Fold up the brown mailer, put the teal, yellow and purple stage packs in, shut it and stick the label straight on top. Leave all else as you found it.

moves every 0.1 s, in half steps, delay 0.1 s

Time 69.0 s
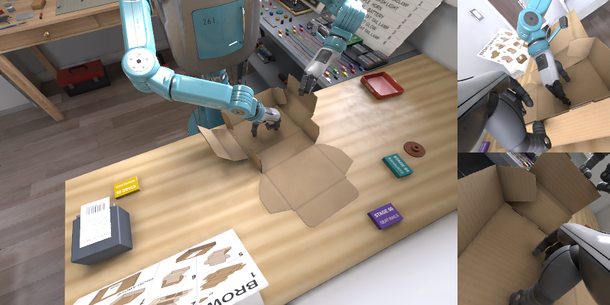C557 R526652372501600500595499531048t515503624i515587625m506544573e436589377 L560623383494599492563511577017t517475606i517431608m506456574e601592471

L532540404
L522556412
L518570430
L512550460
Lt500501500
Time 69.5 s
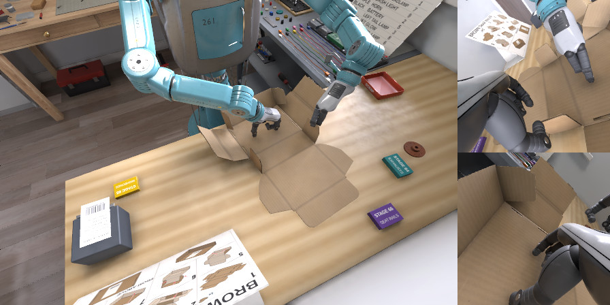C557 R526652372501600500595499531048t516503624i516587625m506544573e436589377 L566635365495600495564507577016t517475606i517431608m506456574e592594455

hold
L500504498
hold
hold
R494528500 L504524500t501495500i501505500e502502502
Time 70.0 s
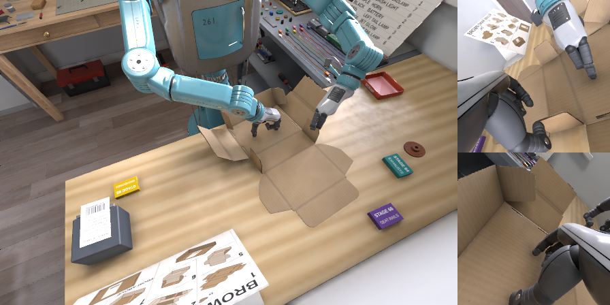C557 R526652372501600500595499532048t516503624i516587625m506544573e436589377 L566636364495600494564507577017t517476606i517431608m506456574e591595454

R494530500 L508544500
R494532500 L508544500
L502534498i500505500
L502520498t500499500i500505500
Lt500498500i500505500
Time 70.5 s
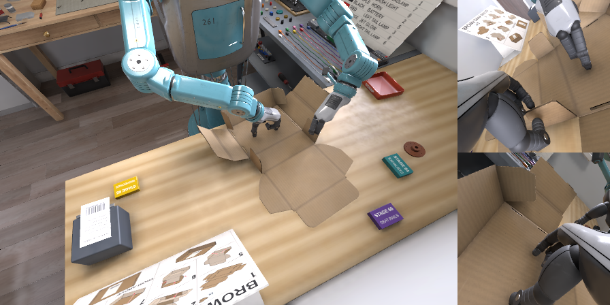C557 R527652372501600500595499531048t515502624i515587625m506544573e436589377 L567643364495600494564508577009t518471606i518437608m506457573e590597455

Lt500497500i501505500
Lt500496500i501505500
Lt500496500i500505500
Li500505500
Lt500497500i500505500
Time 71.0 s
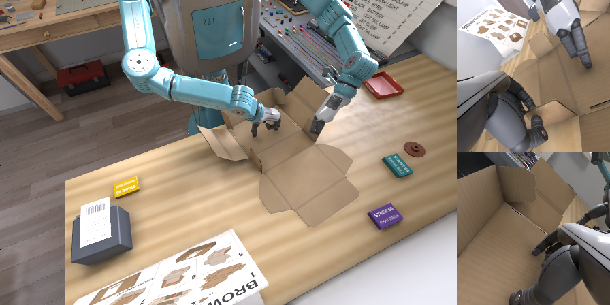C557 R527652372501600500595499531048t515502624i515587625m506544573e436589377 L567644364495600494564508577001t517466606i519444608m506457573e590597455

Lt500497500i501505500
Lt500497500i500501500
Lt500496500
Lt501498498i501504497
Lt501491494i502512492m500500499
L498508502t502484489i504518487m500500497
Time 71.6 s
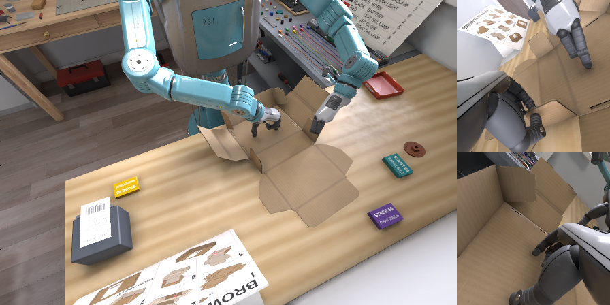C557 R527652372501600500595499531048t515502624i515587625m506544573e436589377 L567644364495600494564508577000t518463606i520447608m506457572e590597455

L492502504504500498500t503482488i504520485m500500497
L486496510506502498500t503481487m500500497
L484494518506504498500t504480487i504520485m500500497
L482492528508506498500m500500497
L478494538510508498500m500500497
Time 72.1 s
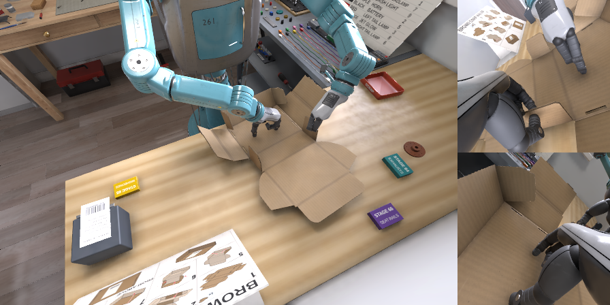C557 R527652372501600500595499532048t516502624i516587625m506544573e436589377 L564641368497600497566504575000t515462606i519448608m506456568e591596456

L474500544512510498500
L474508548514510496500t507480486m500500497
L472516548516510496500
L472526546516508496500
R494532498 L474532542514508496500i504518487m500499498
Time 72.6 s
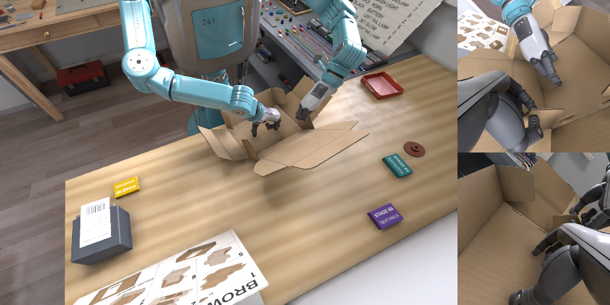C557 R527652373501600500595499532048t515502624i516587625m506544573e436589377 L558640378500600506572496569000t515462606i519449607m506456564e593596458

L478536538514508496500
L482538530512508496500
L486536522
L490532518506502498500
L496530512
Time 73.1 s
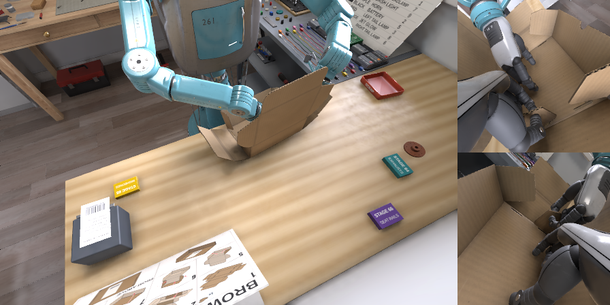C557 R527652373501600500595499532048t515502624i516587625m506544573e437589377 L552647386504599512576489565000t517463607i519449607m507455561e593598460

L500528508
hold
hold
R494486500t500501501i500503501
R492440500t499495501i499509501m500500501e482462484
R498398500500502498500t500486499i500514499e482442478
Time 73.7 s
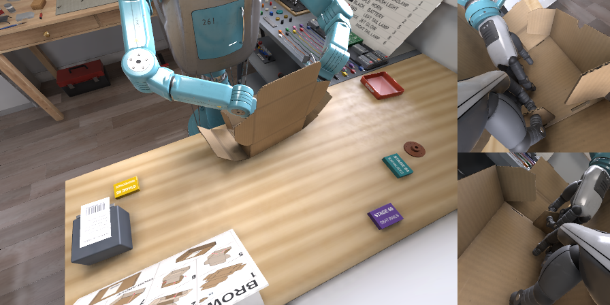C557 R526651373500600500595500532048t515504624i515589625m506544573e436588377 L552647386504599512576489564000t517464607i520450606m507454560e593599460

R494394504500506498500t500485499i500514498m500500502
R476422506498528496500m500500501
R456452510494550490500t500495499
R446476514494562486500
R446490516496564484500
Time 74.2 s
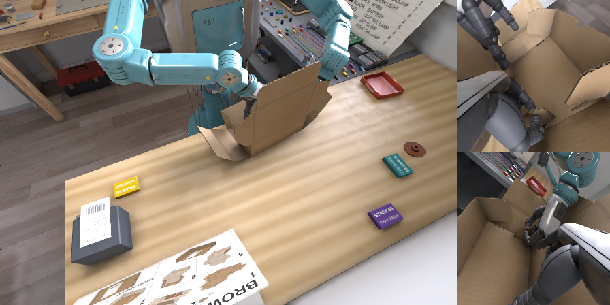C557 R519628374505600495600495507072t515488623i515605624m506543574e419575373 L552647386504599512576489564000t518464606i520450606m507454560e593598461

R446496516494564484500
R446496514494566484500
R448496512494566484500
R448496512492566484500
R446494512492568484500
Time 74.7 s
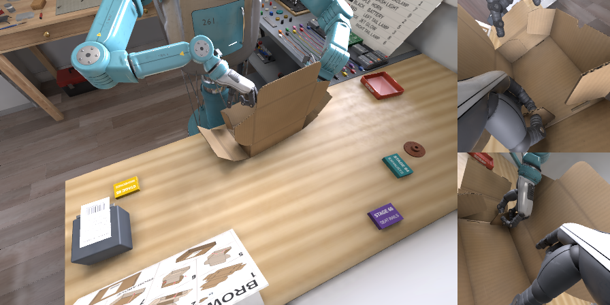C557 R506626378514598485588481455072t515488623i515605624m506543574e407584377 L552647386504599512576489564000t518464606i520450606m507454560e593598461

R446498512492568484500
R448510514488564484500
R454526516482558482500e520564528
R470560508474536480500e506558536
R490588502468514484500e492552538
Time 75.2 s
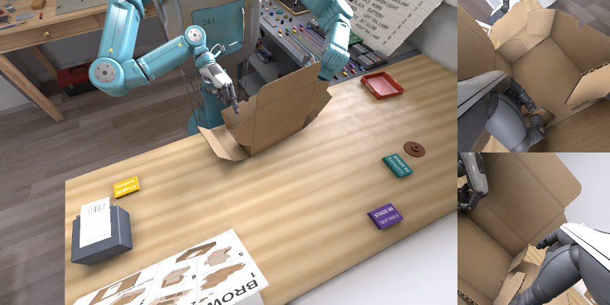C557 R491627381517593467544463418072t515488623i515605624m506543574e407599384 L552647386504599512576489564000t518464606i520450606m507454560e593598461

R498568500478502492500
R502528502
R502506498498500500500
hold
R502502498500500502500
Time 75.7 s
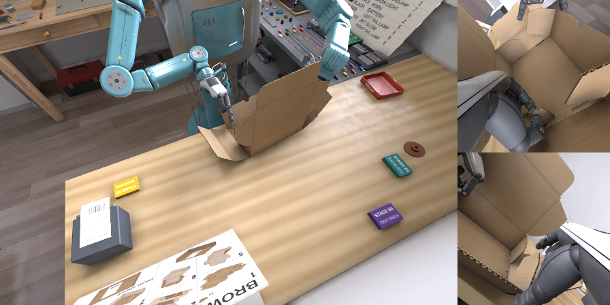C557 R490639381522585452535447423072t515488623i515605624m506543574e406606390 L552647386504599512576489564000t518464606i520450606m507454560e593598461

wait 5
R502502498
hold
hold
Rt500498499
Rt499488495
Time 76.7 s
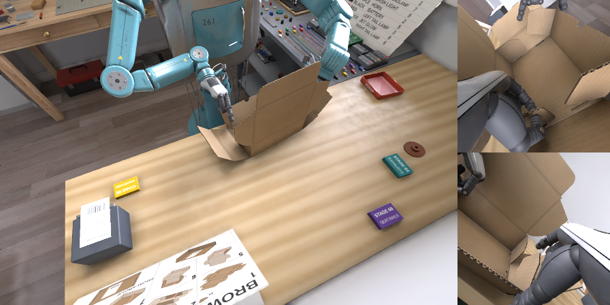C557 R490639381521585452536447423072t515487623i515605624m506543574e406606390 L552647386504599512576489564000t518464606i520450606m507454560e593598461

Rt499483492
Rt499484492
Rt499491495
hold
hold
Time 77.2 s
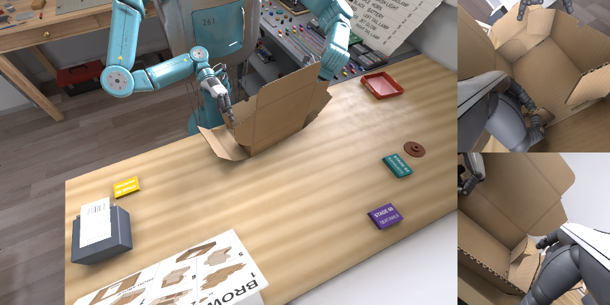C557 R490639381521585452536447423088t513471615i515605624m506543574e406606390 L552647386504599512576489564000t518464606i520450606m507454560e593598461

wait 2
R506498486502500500500
R514494472506500500500
R518494468512500504500
R518498472518500508500
R518500474522500510500t500497498e514476480
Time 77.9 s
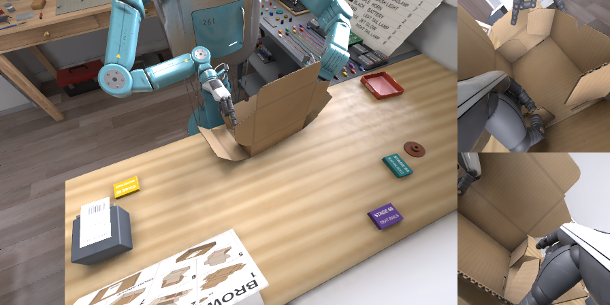C557 R493638376519589459537455419088t513471615i515605624m506543574e407604387 L552647386504599512576489564000t518464606i520450606m507454560e593598461

R520500472524500510500
R520498472524500510500t500497498
R518500474522500510500t501498498
R516498476520500510500
R514498478518500508500
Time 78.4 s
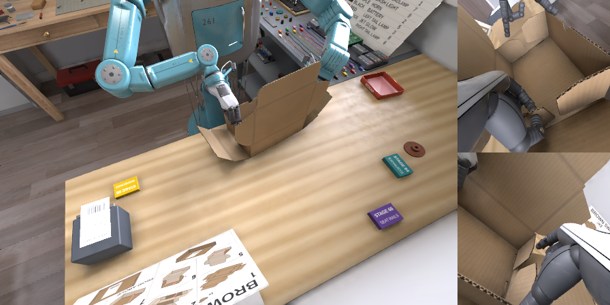C557 R497638370511597477540474412092t513467612i515605624m506543574e411599383 L552647386504599512576489564000t518464606i520450606m507454560e592598461

R510500486516500508500t501502502
R506504492514500506500t501503503
R502508496510500504500
R502510498t501503502
R502510498t501502501
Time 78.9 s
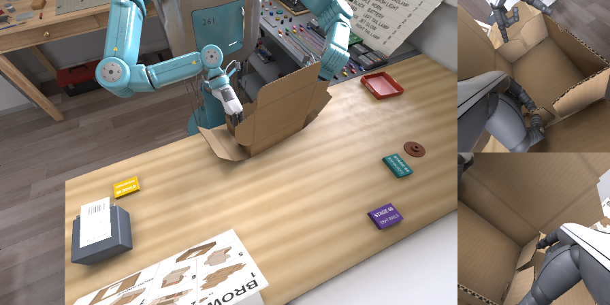C557 R498638368505599488541487410090t514470615i515606624m506543574e413596381 L552647386504599512576489564000t518464606i520450606m507454560e592598461

hold
R500510498
Rt501502501
Rt500501501
Rt500506503
L502524508
Rt500505503
Rt500503502
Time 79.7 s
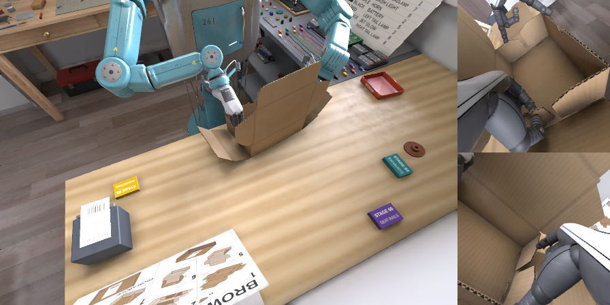C557 R499638368506599488541487410089t514471615i515606623m506543574e413597381 L552647386504599512576489564000t518464606i520450606m507454560e592598460

hold
Rt500501501
hold
hold
Rt500502501
hold
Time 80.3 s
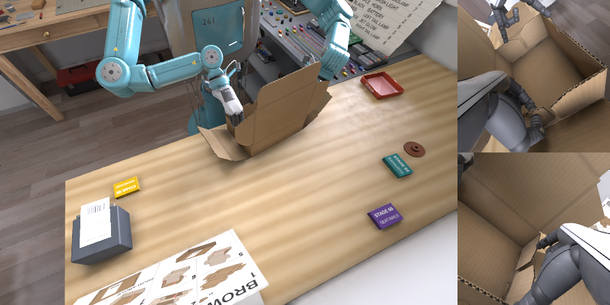C557 R499638368506599488541486410086t514474617i515606623m506543574e413597381 L552647386504599512576489564000t518464606i520450606m507454560e592598461

Rt500502501
Rt501503502
Rt501506503
Rt502516506
Rt503525508
Rt502526508
Rt501518505
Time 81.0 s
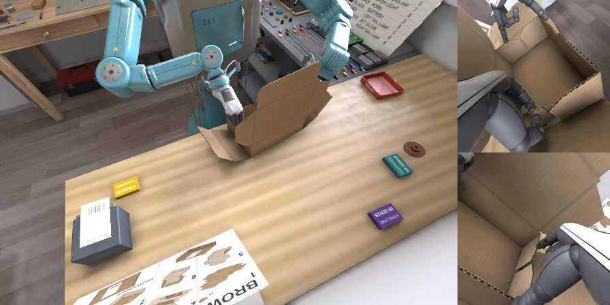C557 R499638368506599488541487410075t516485622i515606623m506543574e413597381 L552647386504599512576489564000t518464606i520450606m507454560e592598461

Rt502512503i501497501
Rt503509502
Rt504507502
hold
hold
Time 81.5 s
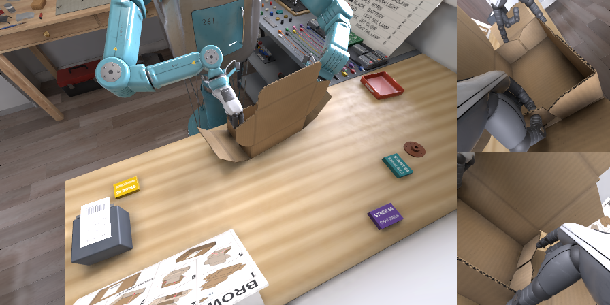C557 R498638369505599488541487410068t515492624i516607623m506543574e413597381 L552647386504599512576489564000t518464606i520450606m507455560e592598461

Rt499489496i500501500
Rt498484494
hold
Rt498490495i500499500
Rt497494496
hold
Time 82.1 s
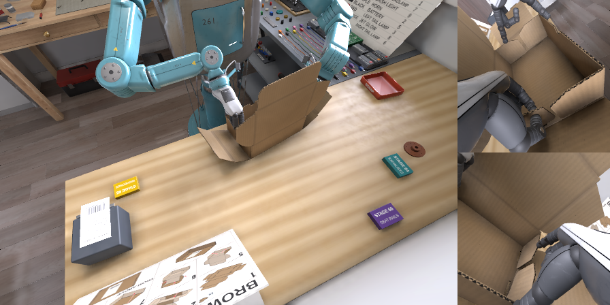C557 R499639368506599488541487410086t513475618i515608623m506543574e413597381 L552647386504599512576489564000t518464606i520450606m507455560e592598461

hold
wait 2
Rt501502501
Rt501503502
hold
hold
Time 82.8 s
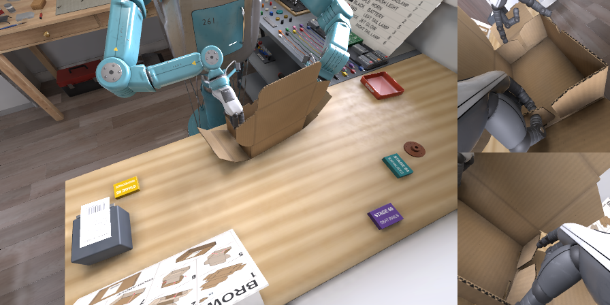C557 R499639368506599488541487410088t512473616i515608622m506543574e413597381 L552647386504599512576489564000t518464606i520450606m507455560e592598461

Rt500501501
hold
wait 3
R502504496498498500500
R504502494494496498500
R506502490
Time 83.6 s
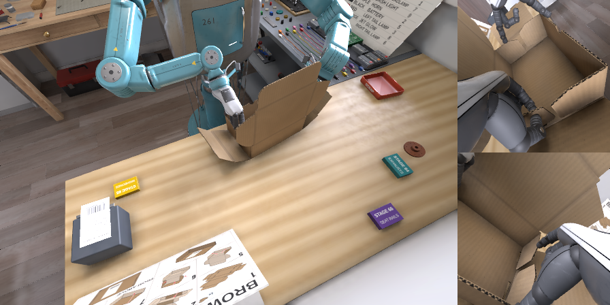C557 R499639368506599486542485410087t512473616i515608623m506543574e413597381 L552647386504599512576489564000t518464606i520450606m507455560e592598461

R506504486
R506508488506500502500e506492494
R504510494510500504500
R502510496
hold
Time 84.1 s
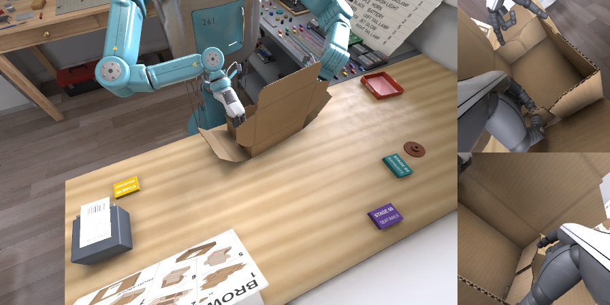C557 R500638366506599489543487411088t512473616i515608622m506543574e414595380 L552647386504599512576489564000t518464606i520450606m507455560e593598461

R502502498500500500500 L502502498500500500500
hold
hold
hold
hold
R498510500504500502500
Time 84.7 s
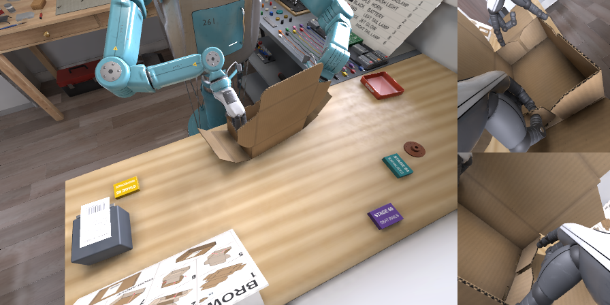C557 R500638366506599488543487411088t511473616i515609622m506543574e414595380 L552646385504599511576490564000t518463607i519449607m506455561e593598461

R498514500506500504500
R498514500
Lt503480486i504518486
hold
Ri501496502
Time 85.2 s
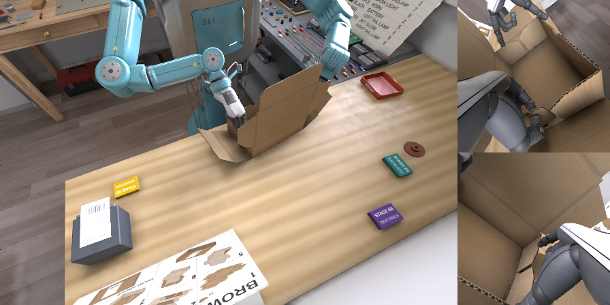C557 R500639366506599489543487411089t511473616i515610622m506543574e414595380 L552646385504599511576490564000t518463607i520450607m506455561e593598461

Lt502484490i503514490
L502504500t501494497i501505497m500500501
L502502500t500501500i500499500m500500501
L502500500t500501500m500500501
L500498500t500502499i499498500m500501500
L500496500t500502499i499497500m500500499
L500494498t500506501i499493500m500501501
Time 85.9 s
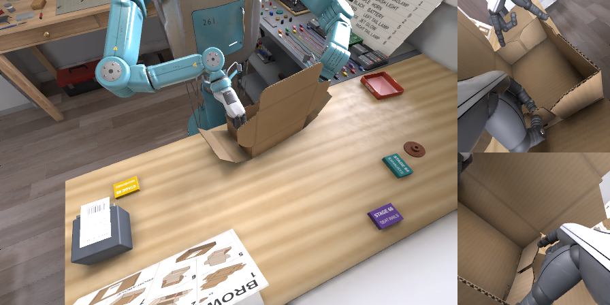C557 R500639366506599489543487411089t511473616i515610622m506543574e414595380 L552646386504599512576489564000t517466606i519447607m506455561e593598461

L502490498t500507501i499490500m500501506
L500484498t500504500m500501509
L500464498t500499499m500501509
L500444498m500500506
L500430506m500500504
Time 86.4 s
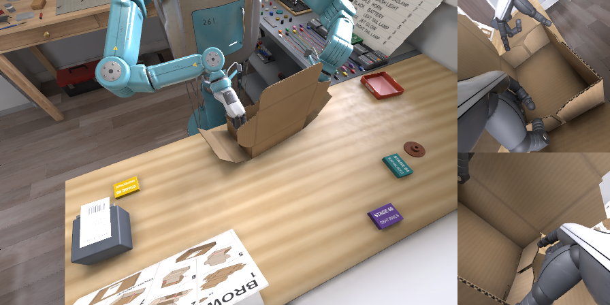C557 R500639366506599489543487411089t511473616i515610622m506543574e414595380 L552640386504599511576490565008t517470607i518438607m507457570e594596460

L502424516m500500503
L510426530
L514438536
L512464524
hold
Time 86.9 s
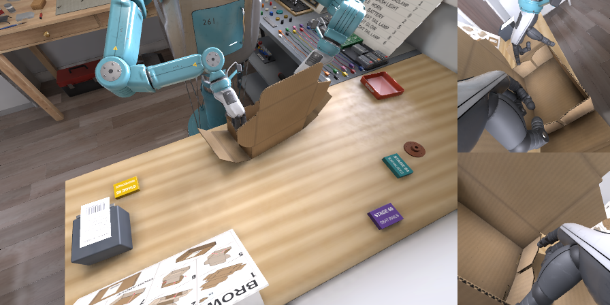C557 R500639366506599489543487411089t511473616i515610622m506543574e414595380 L554621392504599511576490565007t517469606i518437607m507457574e599589462

hold
L500502498
Li500500501
Lt501503504i499496506m499500504
Lt500514514i498483516m499495522
Lt500528518i500468517m497473543
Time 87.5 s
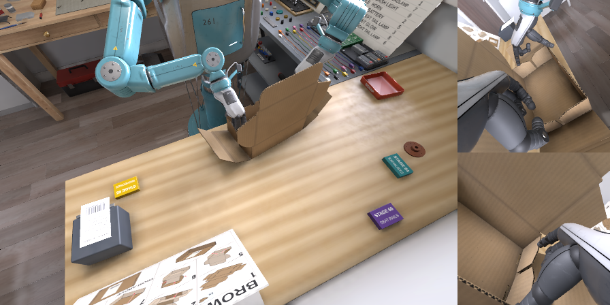C557 R500639366506599489543487411089t511473616i515610622m506543574e414595380 L554621393504599512576489565009t518470608i517435611m506457576e599589463

Lt499537512i502467510m497448545
Lt499527505i505474501m497447529
Lt498516499m501465510
Lt498508499m501480501
hold
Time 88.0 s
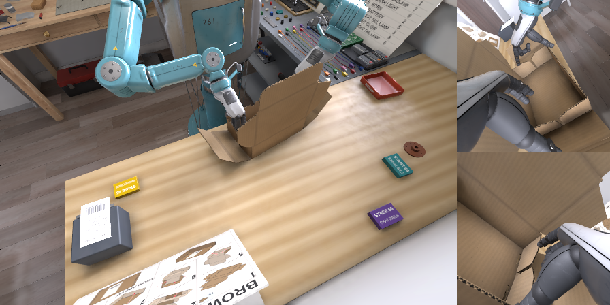C557 R500639366506599489543487411089t511473616i515610622m506543574e414595380 L554621393504599512576489565096t516509624i521395624m503402626e599589463

hold
L518498510496500504500t500497501i500502501m500502499
L534496522492502508500t500491501i500508501m500509499
L540496528490502510500t500486501i500511501m500511499
L540498526488502510500t500488500i500513500m500512500
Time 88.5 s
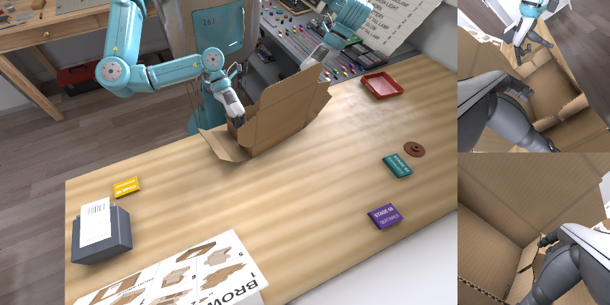C557 R500639366506599489543487411089t511473616i515610622m506543574e414595380 L558620396500600508576495564091t515506625i521400625m504400625e601589468

L540498526488502510500t500489500i500511500m500513501
L540498526490504510500t500488500i500512500m500513500
L540496526490504510500t500487500i500512500m500512500
L540496526490502510500t500488500i500512500m500512500
L540498526490502510500t500499500i500503500m500503500e512482552
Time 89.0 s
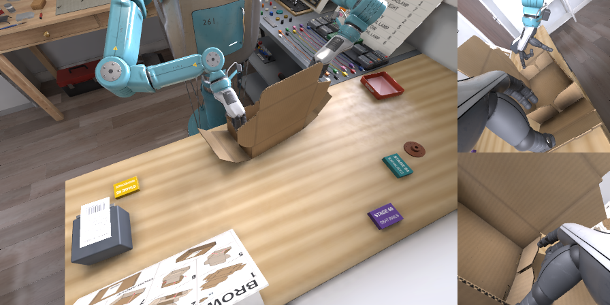C557 R500639366506599489543487411089t511473616i515610622m506543574e414595380 L569619403490599496578510562050t515486624i521420625m504420625e607587486

L540500526490502510500t500492499i500506499m500503499
L540502526490502510500t500501500i500502500m500502500
L540506526488502512500t500497500i500505500m500505500
L540512524488500516500t500496500m500501500
L538516524488500516500t501480496i500512498m500505499
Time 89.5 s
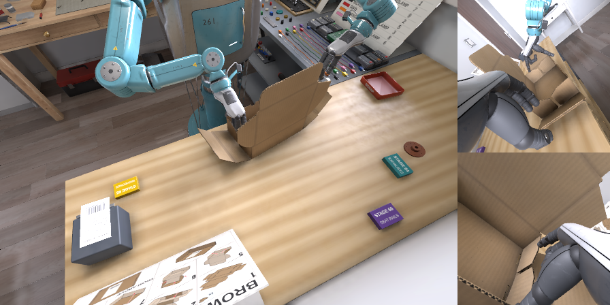C557 R500639366506599489543487411089t511473616i515610622m506543574e414595380 L578619410481597486577524559042t515483624i521426625m504425625e608583497

L538520524488500516500t500499500i500501500m501500500
R498512500 L536526520488500516500t501490498i500507498m500506499
L528534516490500514500t499508502i500494501m500499501
L518540510494500510500
L508544504m500498501
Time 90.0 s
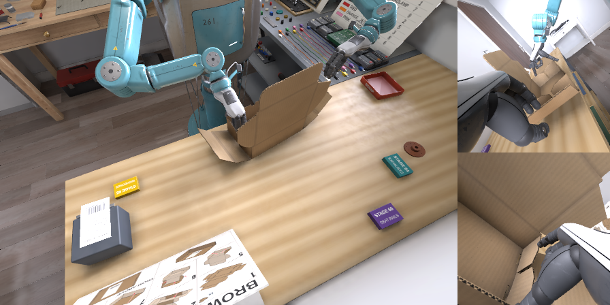C557 R500639366506599489543487411089t511473616i515610622m506543574e414595380 L587626415467591476573540556030t516474624i521430625m504428625e607584505

L498546498
L492546494500500500500
L490542492t500501500
L494526494
hold
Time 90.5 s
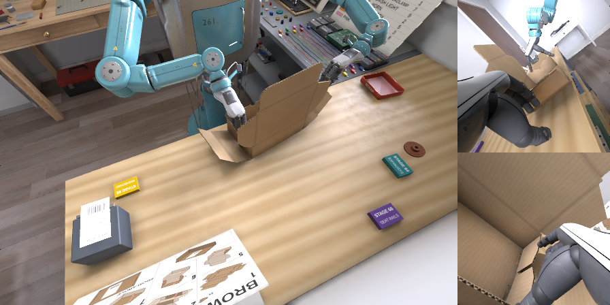C557 R500639366506599489543487411089t511473616i515610622m506543574e414595380 L585637414466591475572542555037t515479625i521427625m504427625e605590504

hold
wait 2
L470496480e502500490
L442488462
L440476454
L454466456
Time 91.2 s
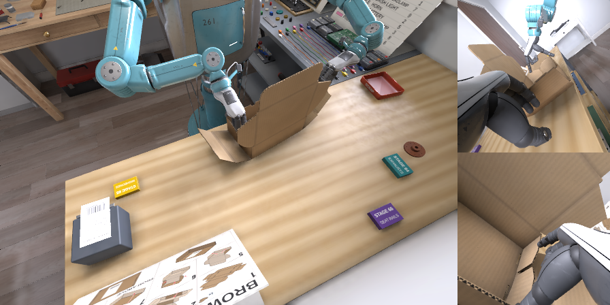C557 R500639366506599489543487411089t511473616i515610622m506543574e414596380 L579636410466591476572542555038t515479624i521427625m504427625e605592501

L458468456
L456474454m500499500
L454480454
L454486452
L448494448504500494500
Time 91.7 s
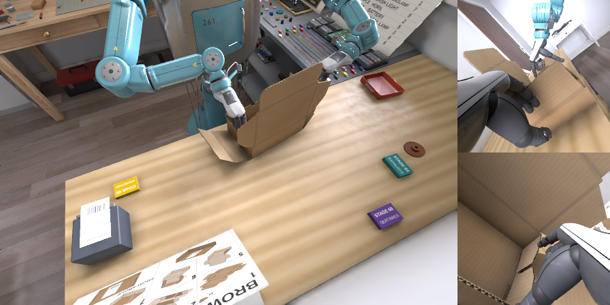C557 R500639366506599489543487411089t511473616i515610622m506543574e414596380 L567628399466591476572542555037t515479624i521427625m504427625e604595492

L444502446508498486500
L450506458504494472500e498488452
L460508476496492458500
L470510486492492450500
L472518488492494450500
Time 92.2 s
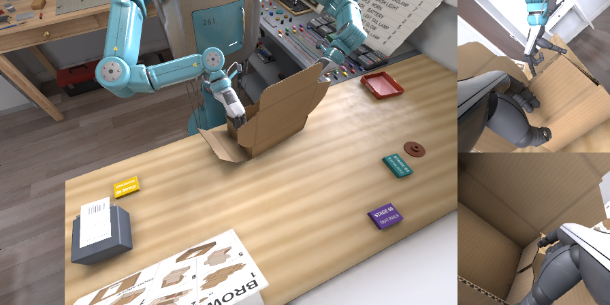C557 R500639366506599489543487411089t511473616i515610622m506543574e414595380 L554629388490597476578522559036t515479624i521430625m504426625e602593477

L476524490492496448500i501496501
L480528494492498448500i501495501
L488530498488500454500i501495501
L492532502484502460500i501495501
L496534504482504464500i500496501
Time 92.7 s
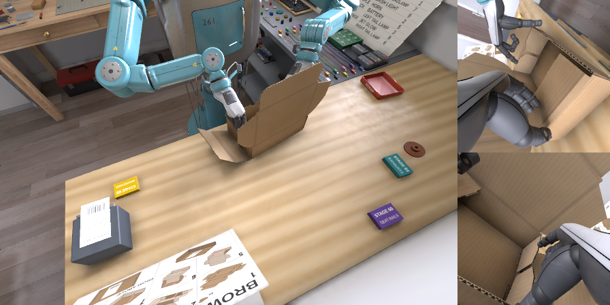C557 R500639366506599489543487411089t511473616i515610622m506543574e414596380 L550634386533588467579493560038t515480624i521427625m504426625e598597470

L498536504480504470500
L500536504480504476500i500499500
L500532504480504482500i500501500
L500520504488502488500
L502510502i500502500
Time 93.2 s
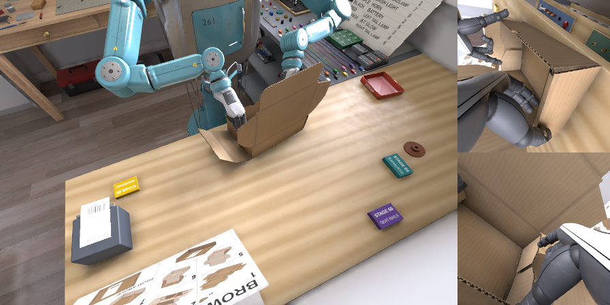C557 R500639366506599489543487411089t511473616i515610622m506543574e414596380 L550641386550571451579486560040t515480624i521424626m504426625e595603474

Li500503499
Li501504499
hold
Li501504500
Li500504500
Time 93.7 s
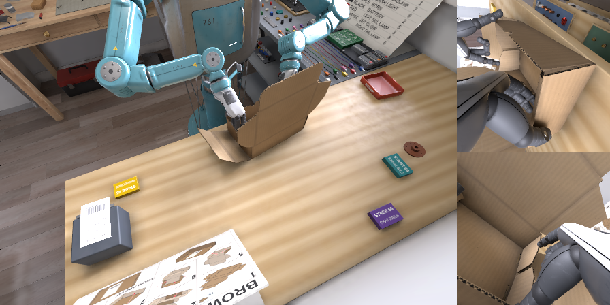C557 R500639366506599489543487411089t511473616i515610622m506543574e414596380 L550641386551570450579485560039t515480624i521424625m504426625e595603474

Li500505500
Li500505499
L502504498500500500500t500495500i500502500m500505500
R498512500504500502500 L506508496i500501500
R498510500502500502500 L508510496t500495500m500505500
